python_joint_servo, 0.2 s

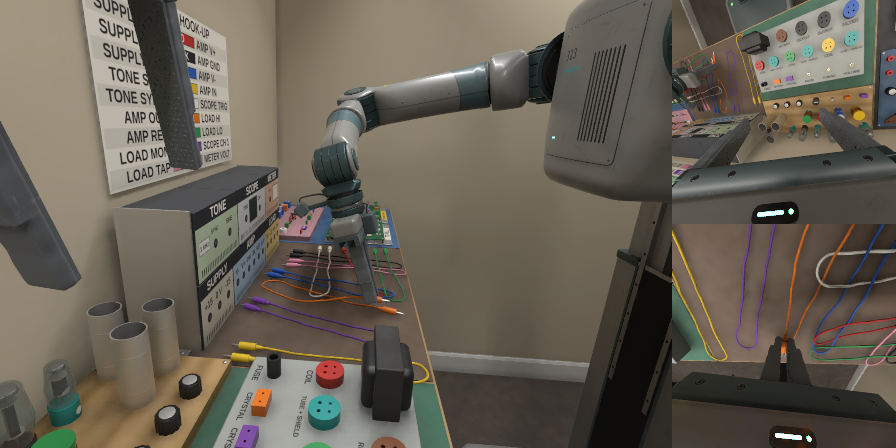R joints 80 21 -106 107 -87 72 94, 434 -29 43, -30 5 -95, -17 -99 0, 10. L joints 123 58 -126 91 -56 73 -162, 616 384 314, 3 -33 -94, 9 94 -33, 128. Torso joints 759. Base. Camera 463 610 367, 6 -96 -28, -100 -8 3
right.servo_j([1.393, 0.369, -1.858, 1.867, -1.522, 1.252, 1.632])
right.gripper.move(0.010)
left.servo_j([2.143, 1.012, -2.197, 1.585, -0.981, 1.278, -2.826])
left.gripper.move(0.128)
torso.move(0.759)
base.move(0.000, 0.000, 0.000)

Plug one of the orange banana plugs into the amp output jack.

right.servo_j([1.412, 0.351, -1.869, 1.817, -1.499, 1.321, 1.381])
right.gripper.move(0.000)
